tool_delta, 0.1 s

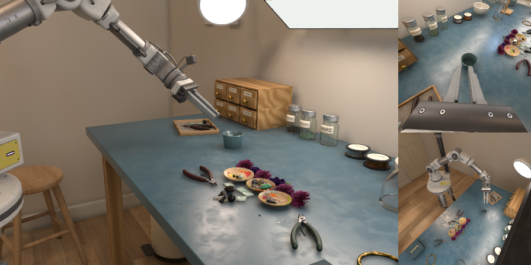R 40 244 1053, 72 59 -37, -46 0 -89, 16. Camera 329, 0 27 96, 100 1 0

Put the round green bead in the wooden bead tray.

R513534518483500513500
